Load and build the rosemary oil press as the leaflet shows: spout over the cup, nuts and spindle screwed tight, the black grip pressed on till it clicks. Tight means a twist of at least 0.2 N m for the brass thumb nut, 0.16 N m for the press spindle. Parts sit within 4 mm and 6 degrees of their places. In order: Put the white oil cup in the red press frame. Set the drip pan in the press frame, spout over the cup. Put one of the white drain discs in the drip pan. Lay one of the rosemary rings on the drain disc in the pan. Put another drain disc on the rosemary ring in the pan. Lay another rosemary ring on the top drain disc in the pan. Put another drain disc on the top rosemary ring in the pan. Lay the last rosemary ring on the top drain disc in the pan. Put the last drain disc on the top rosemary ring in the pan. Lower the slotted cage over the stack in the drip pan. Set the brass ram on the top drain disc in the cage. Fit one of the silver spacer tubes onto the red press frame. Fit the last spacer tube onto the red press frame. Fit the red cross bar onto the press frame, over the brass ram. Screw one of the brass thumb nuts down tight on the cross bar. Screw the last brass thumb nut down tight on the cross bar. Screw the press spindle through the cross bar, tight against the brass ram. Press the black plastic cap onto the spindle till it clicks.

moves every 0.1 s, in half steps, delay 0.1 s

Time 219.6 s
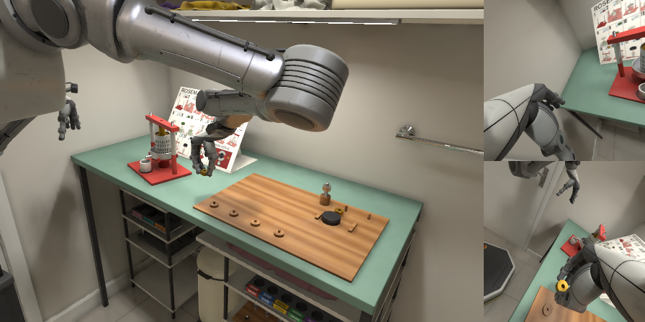C522 R471592465500600500423500563018t515531634i526565635m507566635r489547560e523523375 L358583508500600500516500401104t509510633i525388635m506387635r489387631e307587444

R410470566500472500500t500519494
R411470568501472501500t500519494
R414470570501472501500t500519494
R417470570500472500500t500519494
R416470572500472500500t500519494
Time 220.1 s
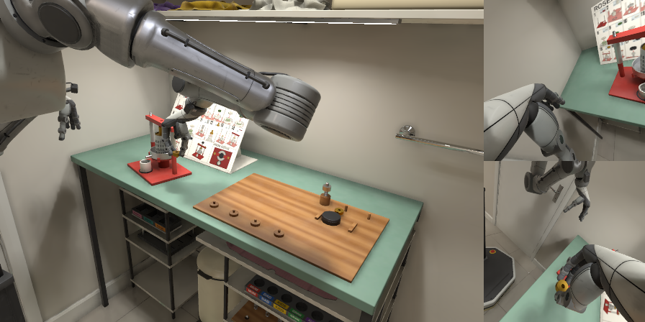C522 R448585483500600500409500541018t515531634i526565635m507566635r489547560e519533406 L358583508500600500516500401104t509510633i525388635m506387635r489387631e307587444

R420470573500474500500t500519494
R423468576501474501500t500519494
R424468577501472501500t500519494
R427470583501472501500t500519494
R433470585500474500500t500519494
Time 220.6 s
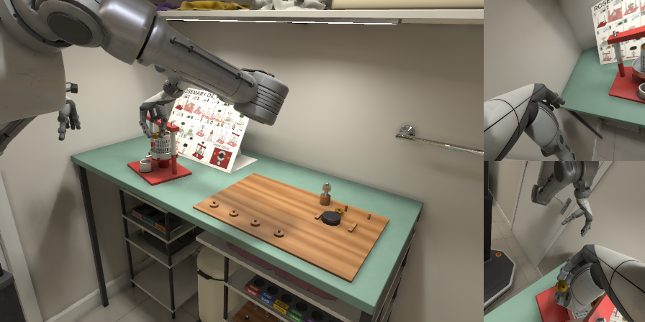C522 R428578504500600500401500517018t515531634i526565635m507566635r489547560e506533439 L358583508500600500516500401104t509510633i525388635m506387635r489387631e306587444

R439470588501474499500t500519494
R445470591503472500500t500519494
R455470595501472501500t500519494
R467472599501474501500t499519494
R483474597503476500500t499519494
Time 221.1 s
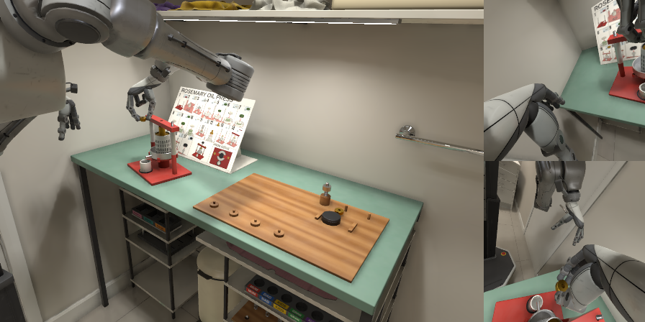C522 R414571529500600499400500491018t515531634i526565635m507566635r489547560e486524466 L357583508500600500516500401104t509510633i525388635m506387635r489387631e306587444

R496478589503478500500t499519494
R508482576501480499500t499519494
R516490559503484497500t499519494
R515498539504490498500t499519494
R512506519503494500500t499519494
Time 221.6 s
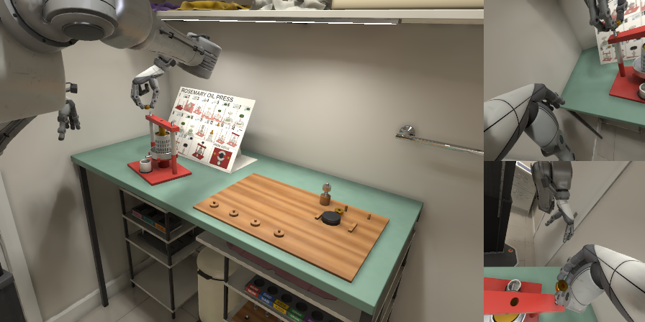C522 R413567549500600499404499473018t515531634i526565635m507566635r489547560e469515479 L357583508500600500516500401104t509510633i525388635m506387635r489387631e306587444

R509506505501498499500t499519494
R506506500t499518494
Rt499518494
R501502496t499519494
Rt499518494
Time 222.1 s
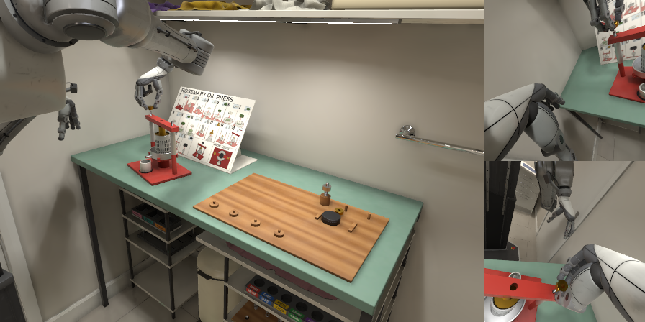C522 R415569552500600500404500471018t515531634i526565635m507566635r489547560e465514481 L357583508500600500516500401104t509510633i525388635m506387635r489387631e306587444

Rt499518494
Rt499518494
Rt499518494
Rt499518494
Rt499518495
R501498496t499518495
